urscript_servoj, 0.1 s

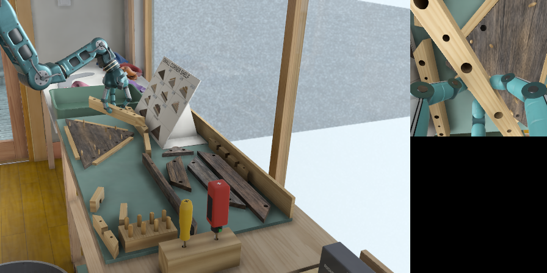R joints -12 17 95 -30 -88 -130, 503 39 137, -4 3 -100, -73 69 5, 31, tips 0 -23 151, 22 13 152, -19 11 151. Torso joints 811. Base. Camera -191 -1479 725, 55 73 -39, 81 -59 4
servoj([-0.2080, 0.2913, 1.6507, -0.5232, -1.5403, -2.2695])
rq_move(202)
set_thumb([0.000, -0.023, 0.151])
set_index([0.022, 0.013, 0.152])
set_middle([-0.019, 0.011, 0.151])
set_torso([0.811])
set_base([0.000, 0.000, 0.0000])

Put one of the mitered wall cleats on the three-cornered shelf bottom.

servoj([-0.2066, 0.2897, 1.6554, -0.5217, -1.5417, -2.2712])
rq_move(227)
set_thumb([0.000, -0.018, 0.149])
set_index([0.012, 0.007, 0.148])
set_middle([-0.012, 0.007, 0.148])
set_base([0.007, 0.000, 0.0806])
